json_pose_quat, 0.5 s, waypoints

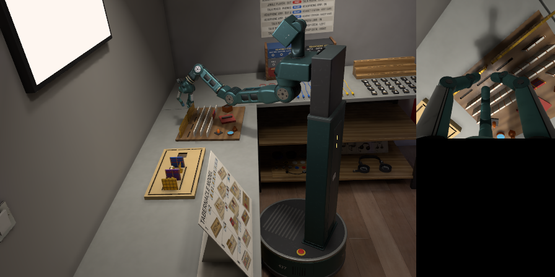R 738 23 149, 21 1 -98, -70 -70 -16, 24, tips 0 -20 153, 17 10 152, -17 10 153. Base. Camera -585 1521 992, 54 -69 -48, -82 -57 -11
{"arm": {"position": [0.738, 0.023, 0.149], "rotation": [0.047, -0.917, 0.386, -0.096], "gripper": 0.024, "thumb": [0.000, -0.020, 0.153], "index": [0.017, 0.010, 0.152], "middle": [-0.017, 0.010, 0.153]}, "base": [0.000, 0.000, 0.000]}

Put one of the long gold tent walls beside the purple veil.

{"arm": {"position": [0.796, -0.088, 0.108], "rotation": [0.061, -0.829, 0.538, -0.139], "thumb": [0.000, -0.021, 0.153], "middle": [-0.018, 0.010, 0.152]}}
